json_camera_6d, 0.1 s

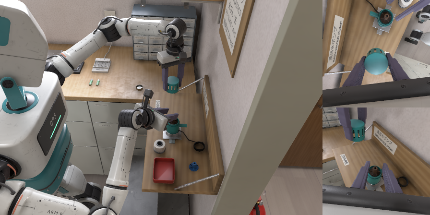R 37 25 1022, 51 -5 86, 78 45 -44, 36. L 47 -95 1105, -3 72 69, -90 29 -33, 57. Base. Camera 860, 3 -72 -69
{"right": {"position": [0.037, 0.025, 1.022], "rotation": [0.367, -0.891, -0.268, 0.777, 0.452, -0.438], "gripper": 0.036}, "left": {"position": [0.047, -0.095, 1.105], "rotation": [0.440, 0.627, -0.642, -0.898, 0.287, -0.334], "gripper": 0.057}, "base": [0.000, 0.000, 0.000]}

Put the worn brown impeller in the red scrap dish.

{"right": {"position": [0.043, 0.032, 1.040], "rotation": [0.366, -0.891, -0.269, 0.778, 0.451, -0.438], "gripper": 0.036}, "left": {"position": [0.047, -0.095, 1.105], "rotation": [0.440, 0.627, -0.642, -0.898, 0.287, -0.335], "gripper": 0.047}, "base": [0.000, 0.000, 0.000]}
